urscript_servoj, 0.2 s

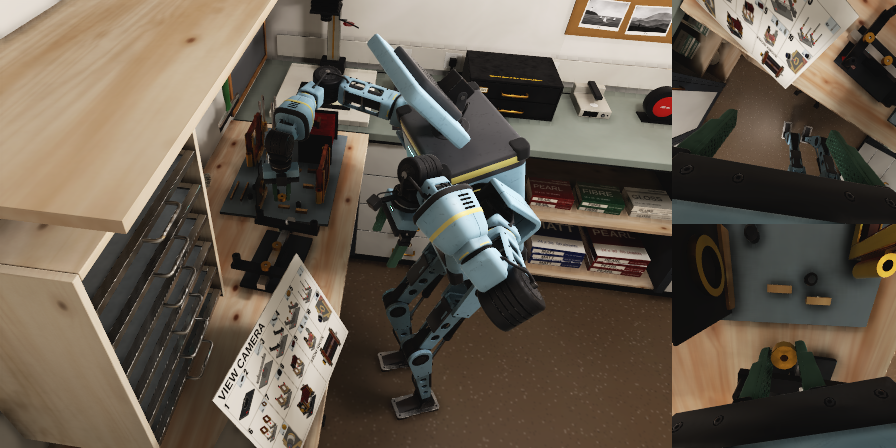R joints 117 40 -106 98 96 -79 151, 499 -206 118, 1 0 -100, -100 7 -1, 29. L joints 143 68 -83 132 115 -104 67, 317 289 352, 26 0 -97, 0 -100 0, 110. Torso joints 478. Base. Camera 631 1067 1175, -18 -71 -68, -98 21 3
servoj([2.0365, 0.6935, -1.8522, 1.7103, 1.6788, -1.3811, 2.6296]) # right
rq_move(189) # right
servoj([2.5034, 1.1950, -1.4444, 2.3060, 2.0084, -1.8212, 1.1753]) # left
rq_move(0) # left
set_torso([0.478])
set_base([0.000, 0.000, 0.0000])

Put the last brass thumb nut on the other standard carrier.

servoj([2.0566, 0.7266, -1.8478, 1.7818, 1.6874, -1.3985, 2.6513]) # right
rq_move(202) # right
servoj([2.5052, 1.1942, -1.4432, 2.3043, 2.0090, -1.8228, 1.1751]) # left
